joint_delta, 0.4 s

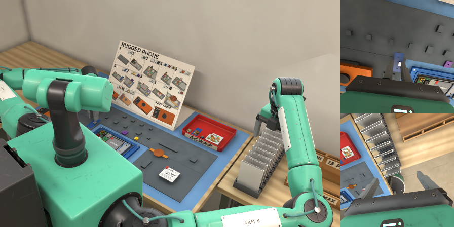R joints 90 37 -65 85 -93 115 -133, 648 -246 237, 0 0 -100, 0 -100 0, 110. L joints 69 88 -76 116 86 -85 40, 440 496 32, 0 0 -100, 20 -98 0, 20. Torso joints 530. Base. Camera -246 -593 996, 59 54 -60, 70 -72 5

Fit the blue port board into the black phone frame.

L497496500510498501548500
